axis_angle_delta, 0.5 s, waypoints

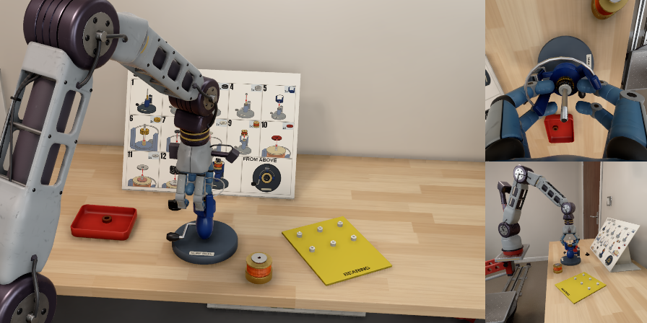R 766 -238 111, 0 1 -100, -100 9 0, 30, tips 18 -23 131, 18 23 131, -18 22 130, -18 -21 130. Camera -517 -414 952, 87 5 -50, 7 -100 1

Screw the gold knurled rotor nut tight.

position: -1.7 -1.1 0.0; rotation: 0.00 0.00 1.00 68.0; gripper: 2.9; thumb: 0.0 0.0 0.0; index: 0.0 0.0 0.0; middle: 0.0 0.0 -0.1; ring: 0.0 -0.1 0.1
